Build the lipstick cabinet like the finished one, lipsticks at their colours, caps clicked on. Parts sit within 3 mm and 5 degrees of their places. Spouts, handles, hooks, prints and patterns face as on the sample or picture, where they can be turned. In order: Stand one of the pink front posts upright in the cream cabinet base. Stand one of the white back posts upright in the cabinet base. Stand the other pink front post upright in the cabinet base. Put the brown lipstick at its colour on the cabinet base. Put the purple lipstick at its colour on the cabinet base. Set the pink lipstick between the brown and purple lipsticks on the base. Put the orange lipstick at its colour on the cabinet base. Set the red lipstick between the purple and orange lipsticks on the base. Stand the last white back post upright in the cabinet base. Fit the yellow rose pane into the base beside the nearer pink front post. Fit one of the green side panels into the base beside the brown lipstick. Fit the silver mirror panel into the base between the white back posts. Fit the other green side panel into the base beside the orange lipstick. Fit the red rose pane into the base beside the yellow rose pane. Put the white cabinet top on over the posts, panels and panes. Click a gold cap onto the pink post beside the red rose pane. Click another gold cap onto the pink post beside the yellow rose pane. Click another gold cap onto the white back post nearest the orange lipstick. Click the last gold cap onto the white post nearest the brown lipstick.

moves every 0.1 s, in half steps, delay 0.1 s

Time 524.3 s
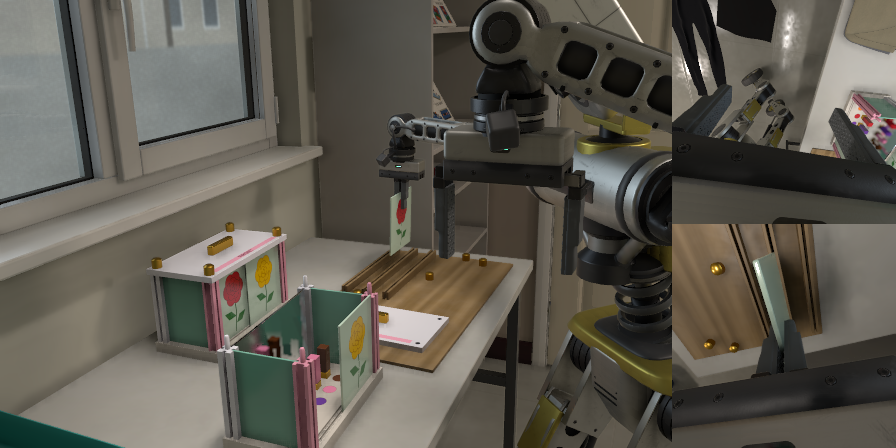C516 R536609674496600501411496546004e592561626 L538554405500600500414501551110e598528377

R463456409496498508500
R461456406496498508500
R461458406496500508500
R461458406497500510500
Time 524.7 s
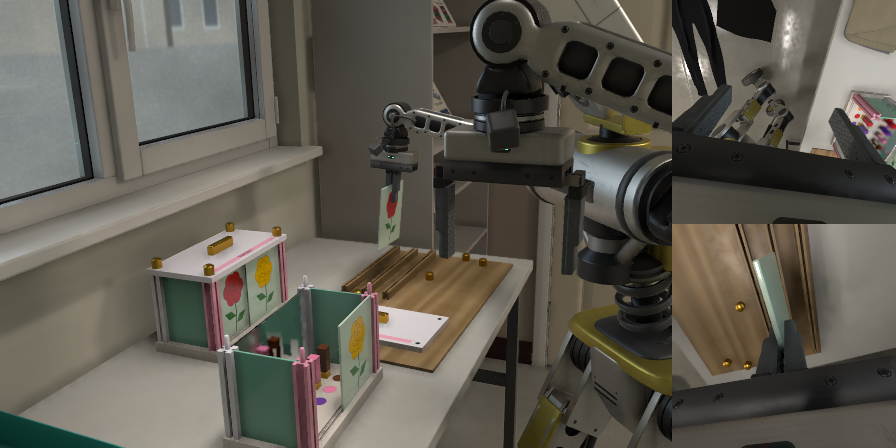C516 R528600654490600499411492546004e597562625 L538554405500600500414501551110e598528377

R461458406495498510500
R461458406495498508500
R459458404496498508500
R460460404496498508500
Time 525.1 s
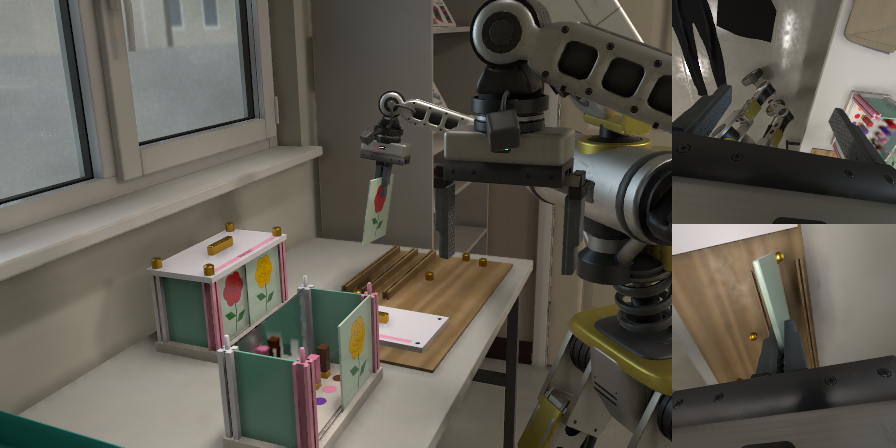C516 R519590634484599497412487545004e595562626 L538554405500600500414501551110e598528377

R462462403496500508500
R462462403496500508500
R464466402498498505500
R466468402499498503500
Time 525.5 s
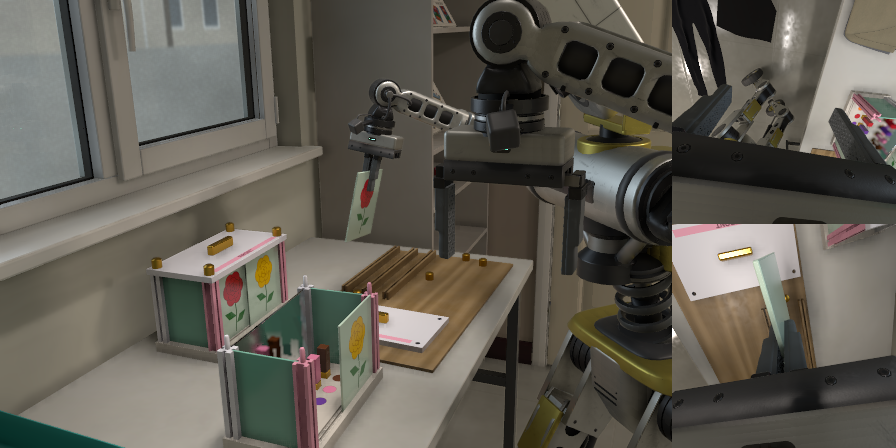C516 R511582613479598496412483545004e587559626 L538554405500600500414501551110e598528377

R470470400499498503500
R470474400
R471476398499500503500
R473480397
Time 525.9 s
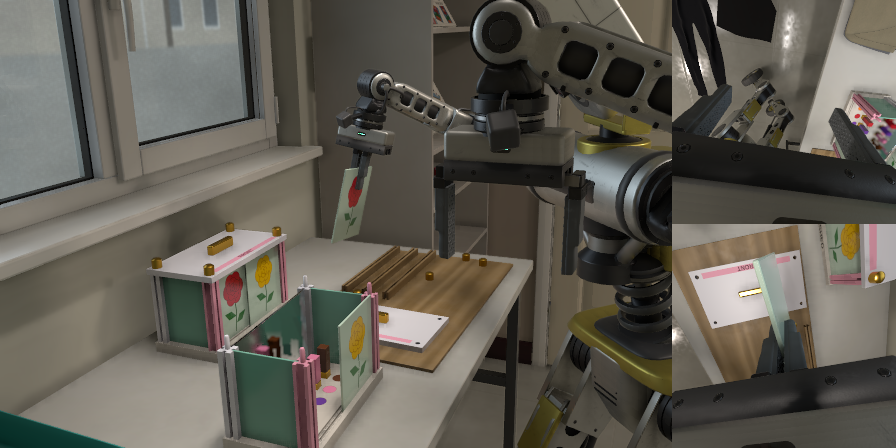C516 R504577591477597495412482544004e573556625 L538554405500600500414501551110e598528377

R475484396498498501500
R475486396499498498500
R477488396
R479492395501498496500e416474456
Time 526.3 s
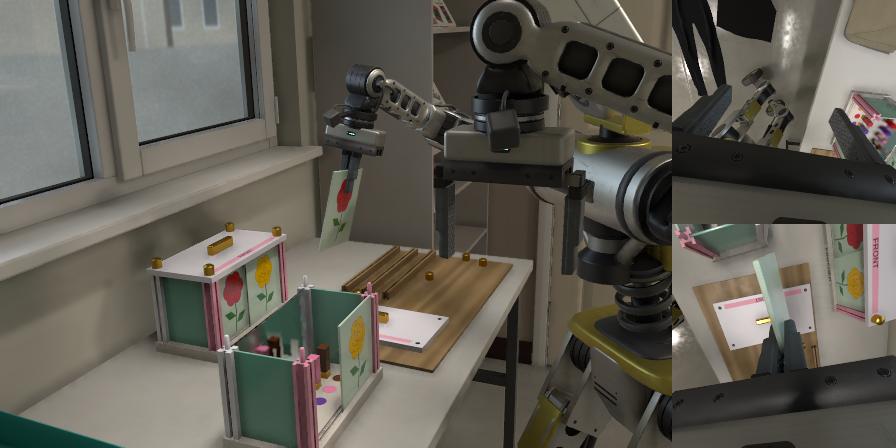C516 R499574568478597495412482543004e553552619 L538554405500600500414501551110e598528377

R483494395501498496500
R483494395501500496500
R485502395502500493500
R487506394501498491500
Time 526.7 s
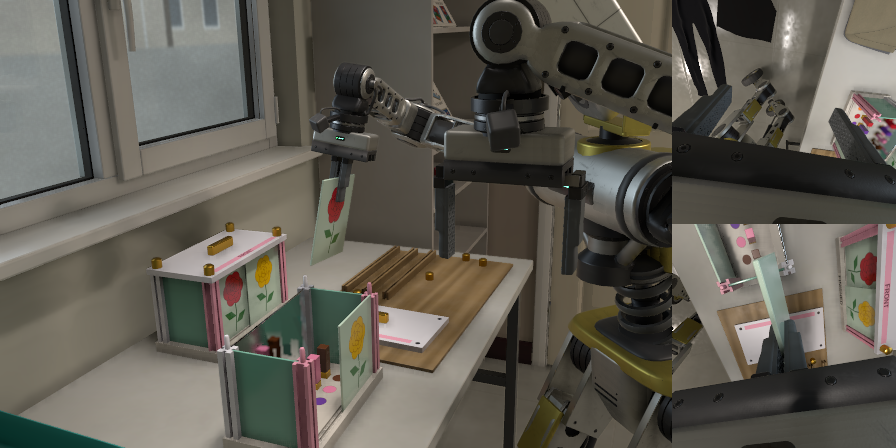C516 R495573545483598496411486543004e535546606 L538554405500600500414501551110e597528377

R489506393501498491500
R489506393501500491500
R489508393504500492500
R489508393504498492500
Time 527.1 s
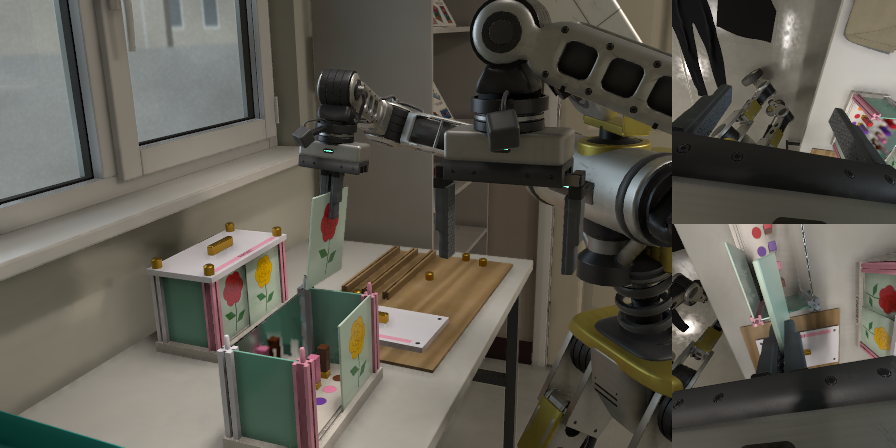C516 R492575521490599498410492542004e521543587 L538554405500600500414501551110e598528377

R489510395501498491500
R488518398501498491500e471490404
R488536404502498493500
R490554414500500494500
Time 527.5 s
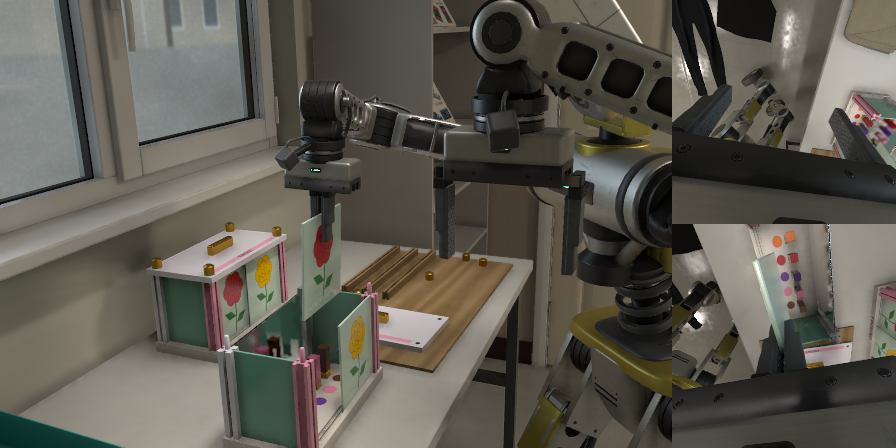C516 R489579499497600500409497540004e514541565 L538554405500600500414501551110e597528377

R494576436500500494500
R495592457
R496604478
R498606494
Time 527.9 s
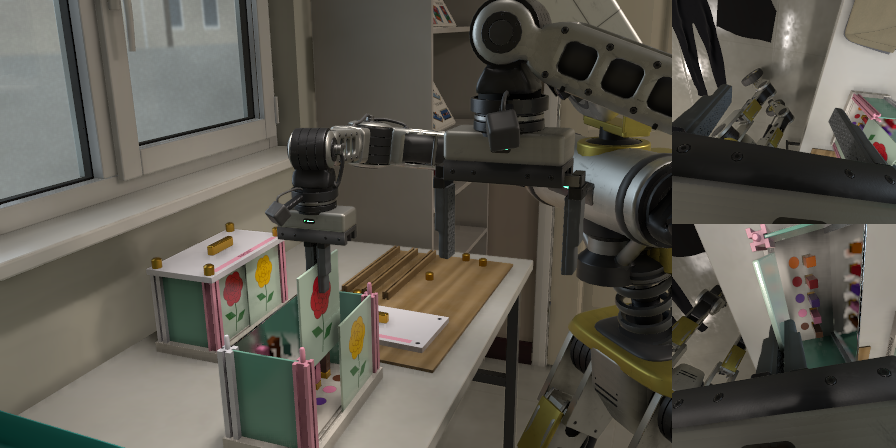C516 R488599488500600500409500541004e511550556 L538554405500600500414500551110e597528377

R500598500
R501586502
R500562500
R498538501
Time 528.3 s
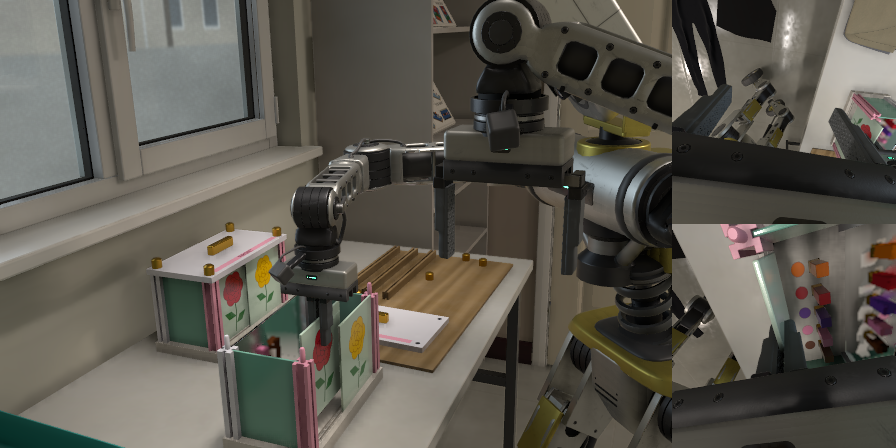C516 R488617488500600500409500540004e511560557 L538554405500600500414500551110e597528377

R500516500
hold
hold
hold
R508502499
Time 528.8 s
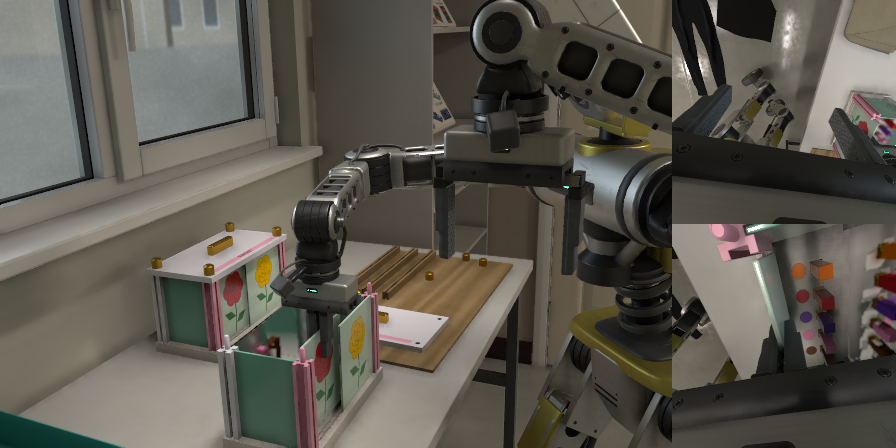C516 R488620488499600500409500540004e511561557 L538554405500600500414500551110e597528377

R514504497501500497500
R509508495
R500510494
R497508491
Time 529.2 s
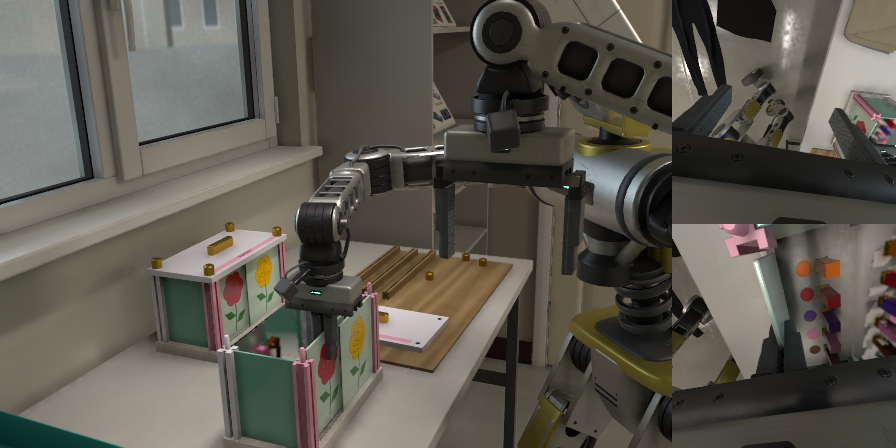C516 R490621487501600501409500540004e511562556 L538554405500600500414500551110e597528377

R497504491
R497502492
hold
hold
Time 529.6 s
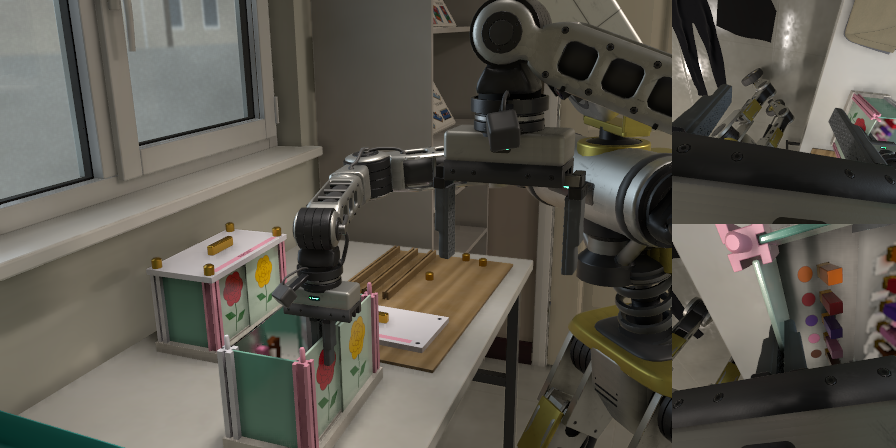C516 R489622486501600501409500541004e511562554 L538554405500600500414500551110e597528377

hold
R500502500500500500520
hold
hold
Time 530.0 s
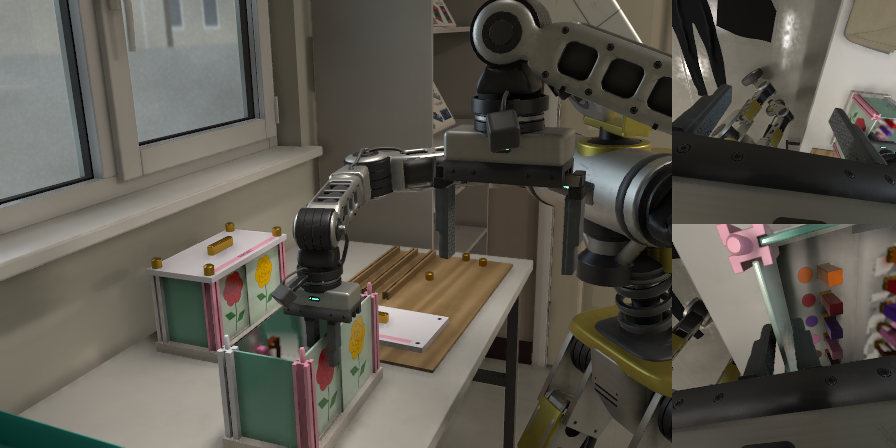C516 R489622486501600500409500540024e511562554 L538554405500600500414500551110e597528377

hold
R500492500
R500480500
R500456500
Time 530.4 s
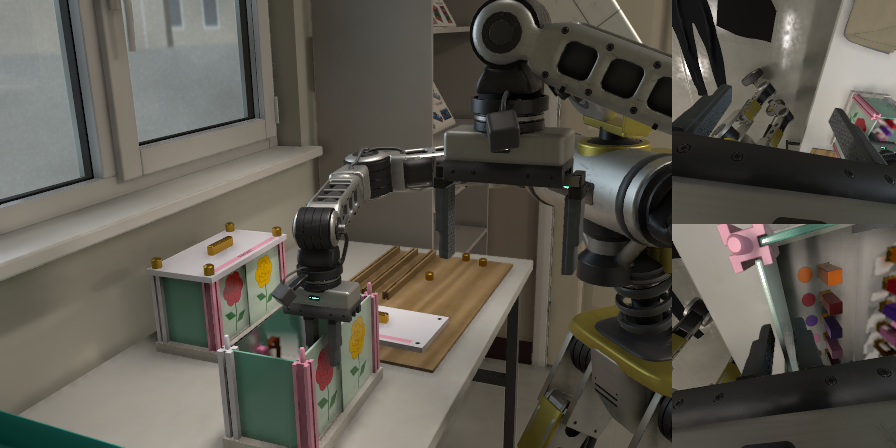C516 R489620486501600501409500540024e511561554 L538554405500600500414500551110e597528377

R500430500
R500414500
R501412504
R508424516500508500510
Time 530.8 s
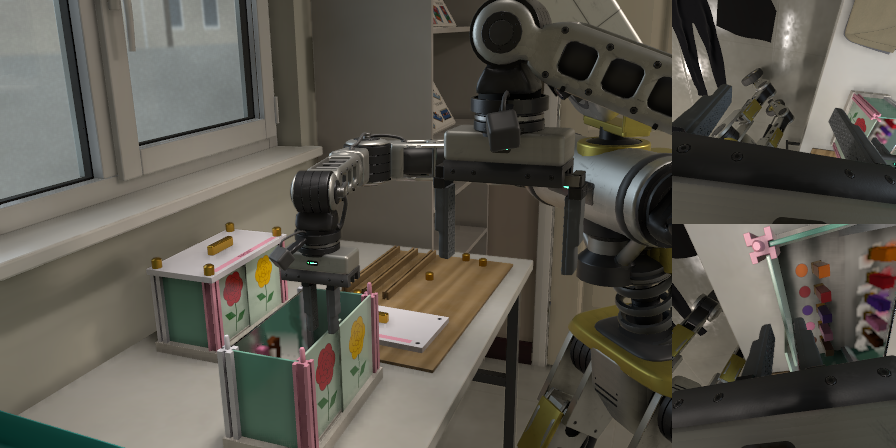C516 R489603486500600500409500540024e511553554 L538554405500600500414500551110e597528377

R520442537500520500500
R530460557500528500500
R536474568500534500500
R541486572502538499500
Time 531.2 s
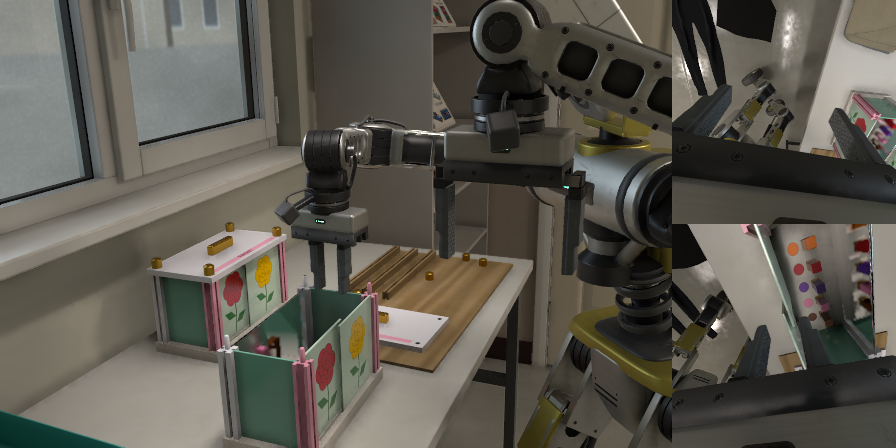C516 R495593497500600500418500558034e513549566 L538554405500600500414500551110e597528377

R541492572502538499500
R539496573499538498500
R538498575499538498500
R535504577502538499500
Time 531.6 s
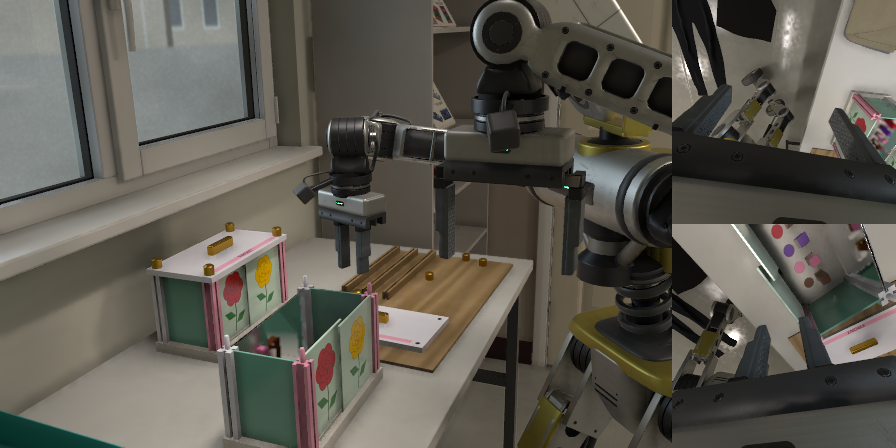C516 R504592513500600500438500579034e518549583 L538554405500600500414500551110e597528377

R532510576502538499500e539498571
R528518577502538499500
R524524578500536500500
R518532579499536498500
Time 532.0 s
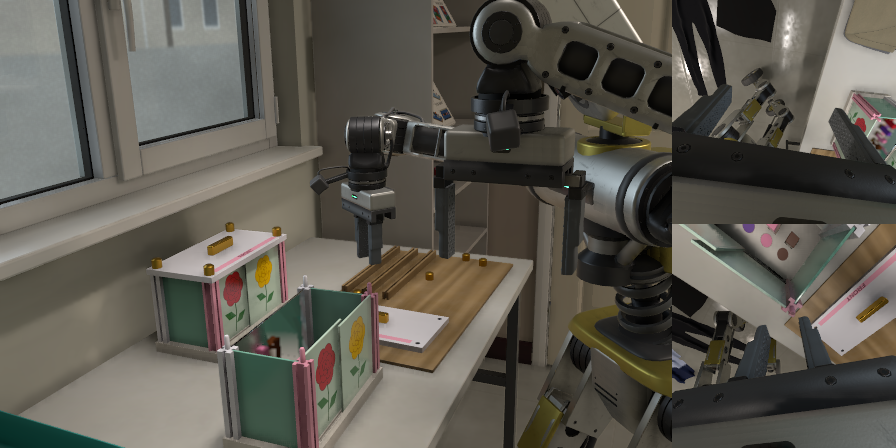C516 R511595530500600500463500593034e528550599 L538554405500600500414500551110e598528377

R514538578499538498500
R512544579502538499500
R508550580502538499500
R502556582500536500500
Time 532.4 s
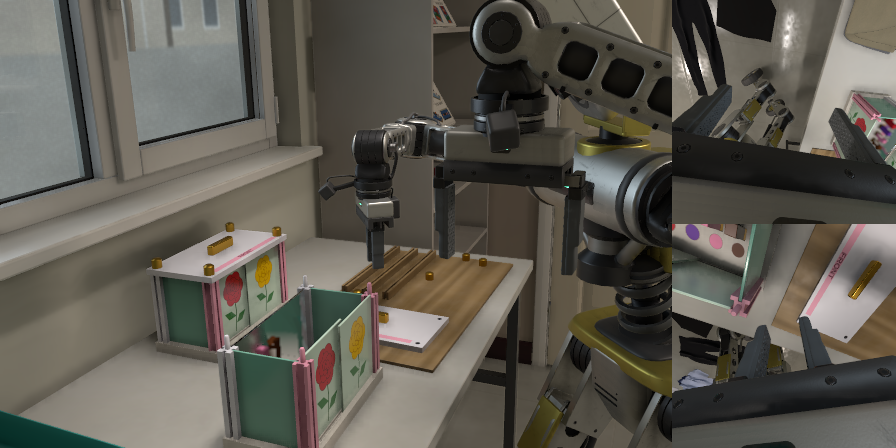C516 R513605547501600500491500600034e543555613 L538554405500600500414500551110e598528377

R499564584500536500500
R496568582501538502500
R494570583503538501500
R494572583502536499500
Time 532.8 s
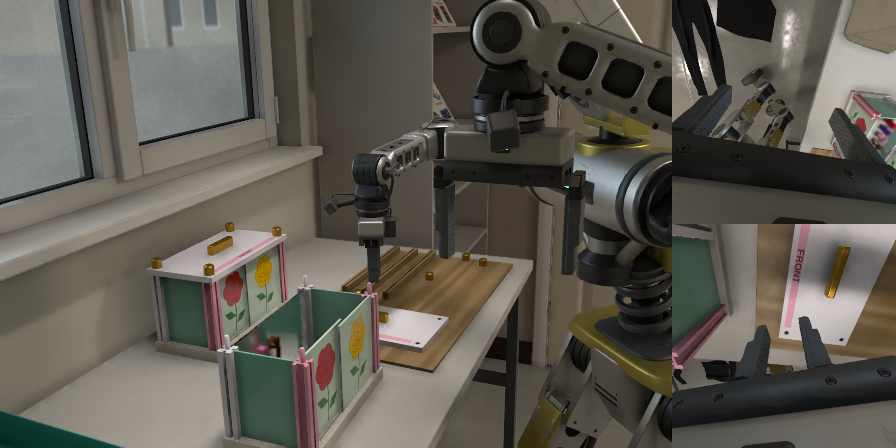C516 R513620566500600500520500598034e558558621 L538554405500600500414500551110e598528377

R494572581500536500500
R495570574500532500500
R497564561500528500500
R497552544501520502500
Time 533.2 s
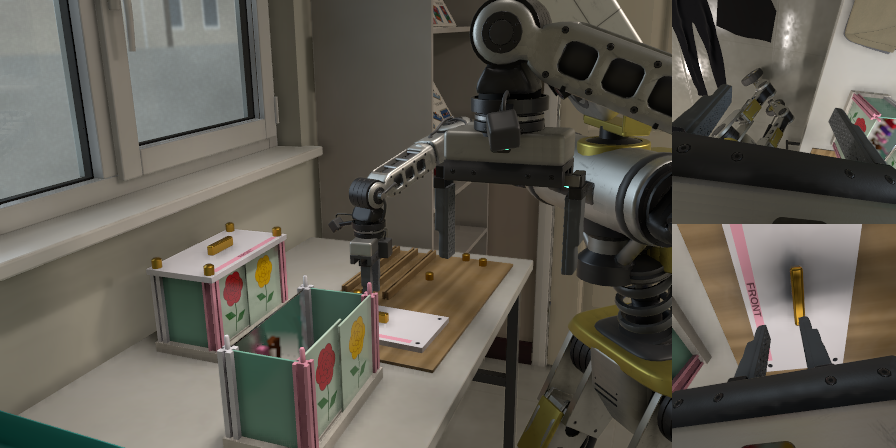C516 R512635582501600500543500590034e566558624 L538554405500600500414500551110e598528377

R498536524501510502500
R500522511500504500500
R499508503500502500500
hold
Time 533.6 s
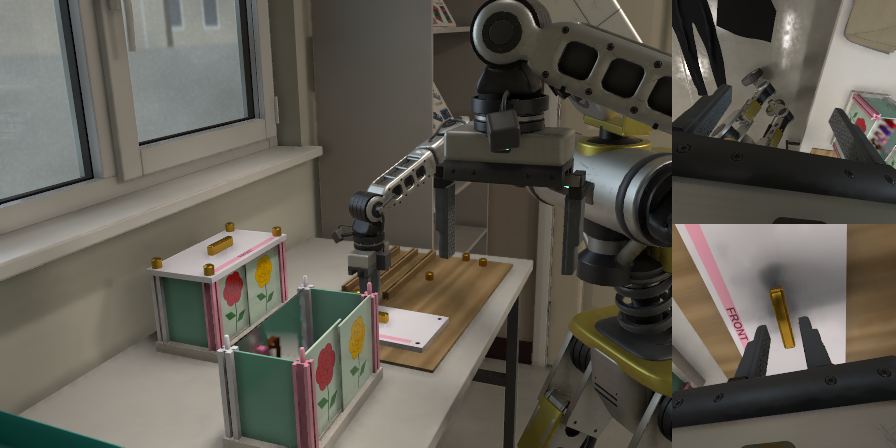C516 R512641585501600500548500588034e566558624 L538554405500600500414500551110e598528377

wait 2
R500500500
R500504500
R500510500
R501522497
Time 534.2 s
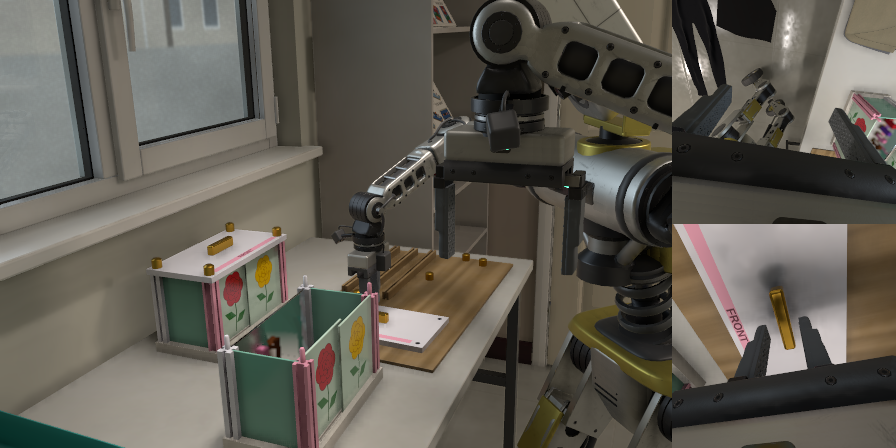C516 R512641585500600500548500588034e565558624 L538554405500600500414500551110e598528377

R501532497
R500534500
R500526500
R500514500
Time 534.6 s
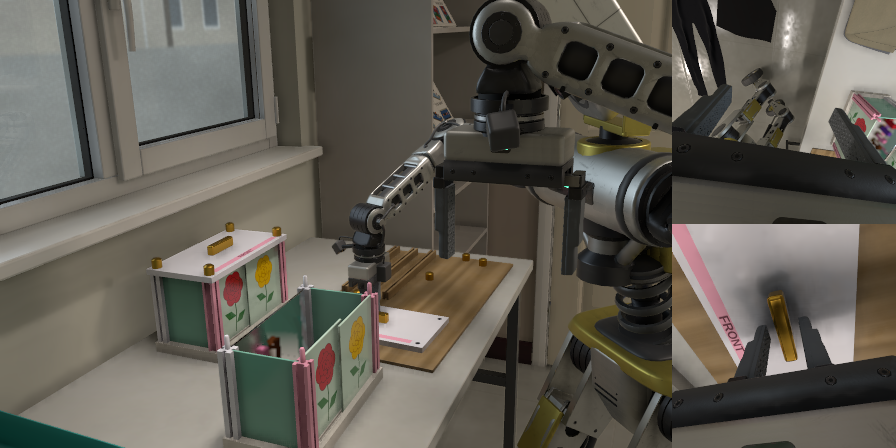C516 R512648585500600500548500588034e563559623 L538554405500600500414500551110e598528377

hold
hold
R500500500500500500467
hold
